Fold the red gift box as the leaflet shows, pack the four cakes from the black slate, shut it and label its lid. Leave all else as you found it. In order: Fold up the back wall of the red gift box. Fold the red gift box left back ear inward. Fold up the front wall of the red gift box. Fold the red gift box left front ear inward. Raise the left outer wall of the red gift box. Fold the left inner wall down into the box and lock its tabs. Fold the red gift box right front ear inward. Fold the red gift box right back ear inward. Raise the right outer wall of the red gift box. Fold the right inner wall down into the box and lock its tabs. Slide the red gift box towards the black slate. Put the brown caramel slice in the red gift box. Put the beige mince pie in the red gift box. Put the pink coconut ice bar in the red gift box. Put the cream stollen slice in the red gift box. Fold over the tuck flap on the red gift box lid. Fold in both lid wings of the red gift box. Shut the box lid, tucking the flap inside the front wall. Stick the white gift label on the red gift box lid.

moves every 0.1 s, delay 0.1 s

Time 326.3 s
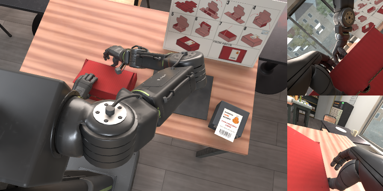C573 R462738362463593492442484580028t515518605i520559605m505559605r492534556l482533550e528648312 L448725329511590541462543418073t512507604i517421605m503423605r489425603l476424591e365678263

Rt499500500 L498500495481500505500t500498501i500497500m500491499
L498502494483501504500i500504501m500499500
R501499500t498501499 L498506493486501504500t500489503i500507502m500504501r500504500l501503501
R507495504 L498510492491501503500m500506501
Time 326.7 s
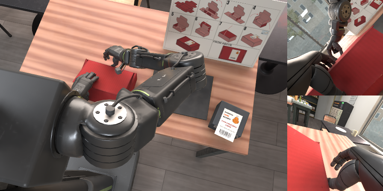C573 R462738362463593492442484580028t514519605i520559605m505559605r492534556l482533550e528648312 L447725326507597523460523411077t513506605i517416605m503416605r489419602l476419589e366678264

R516489507501501500500 L497513492494500502500m500504500
R530482504504504499500 L497514492t500495501
R542477496507508499500 L497515493497500500500i500503500r500496500l500497499
R550477485512513498500 L498513494t500497500i500504500
